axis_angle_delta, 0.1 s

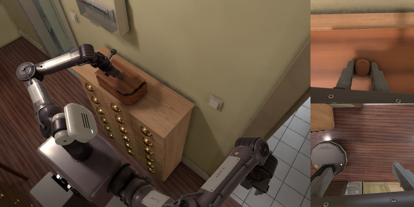R 349 -528 223, 0 0 -100, 0 -100 0, 110. L 539 303 141, 47 -10 -88, -20 -98 0, 29. Base. Camera -11 -400 1087, 44 35 -83, 59 -80 -2

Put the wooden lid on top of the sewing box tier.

right position: 0.0 0.0 0.0
left position: 0.0 -0.8 -0.6; rotation: -0.87 -0.29 -0.40 0.2; gripper: 1.9
base: 0.0 0.0 0.0
